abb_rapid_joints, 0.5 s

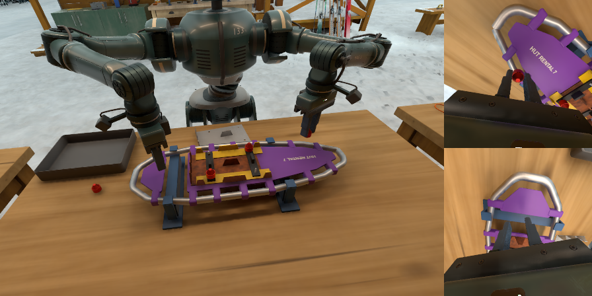R joints 107 41 -106 92 -77 85 116, 499 -205 133, 0 0 -100, -92 -39 0, 29. L joints 85 53 -76 112 91 -100 88, 423 220 126, 0 0 -100, 49 -87 0, 23. Torso joints 338. Base. Camera 917 -69 501, -77 5 -64, 10 99 -4
T_ROB_R: MoveAbsJ [107.4,41.0,-106.1,92.2,-77.1,85.0,116.2], vmax, fine, tool0;
T_ROB_R: g_MoveTo 29.2;
T_ROB_L: MoveAbsJ [84.8,52.5,-75.9,111.9,90.6,-100.3,88.4], vmax, fine, tool0;
T_ROB_L: g_MoveTo 23.4;
Set_torso [338.4];
Set_base [0.0,0.0,0.0];

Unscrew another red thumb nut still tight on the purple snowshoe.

T_ROB_R: MoveAbsJ [107.5,21.3,-106.9,79.3,-71.6,82.7,165.3], vmax, fine, tool0;
T_ROB_L: MoveAbsJ [75.3,76.3,-77.0,122.5,86.5,-91.0,21.5], vmax, fine, tool0;
T_ROB_L: g_MoveTo 0.2;
Set_torso [340.0];
Set_base [-0.1,0.1,0.0];
